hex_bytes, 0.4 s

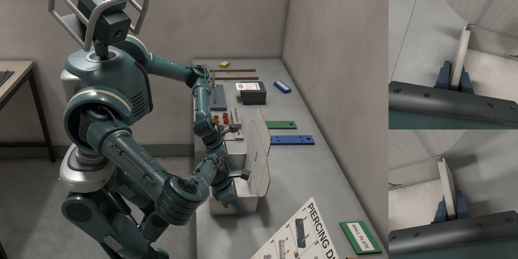R 148 864 860, 50 86 1, 4 -1 -100, 13. L 135 866 1085, 50 86 8, 8 4 -100, 16. Base. Camera 889, 0 55 84, 100 0 0

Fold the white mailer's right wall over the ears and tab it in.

7F280C81F7FB7F27F9E83800800800800800800DBB800800800
